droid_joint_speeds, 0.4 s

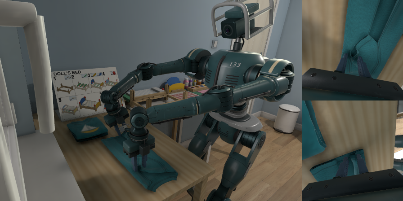R joints 81 26 -98 52 -81 93 -65, 536 -236 812, -32 0 -95, -95 0 32, 26. L joints 82 -9 -105 20 -79 80 -61, 606 36 814, -5 0 -100, -100 0 5, 30. Torso joints 355. Base. Camera 952 547 1312, -56 -75 -35, -81 59 5

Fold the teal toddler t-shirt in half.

[0.06, 0.08, 0.01, 0.17, -0.12, -0.22, 0.09, 0.76, 0.05, -0.02, -0.04, -0.01, 0.00, -0.09, 0.01, 0.73, 0.000, 0.000, 0.000, 0.000]
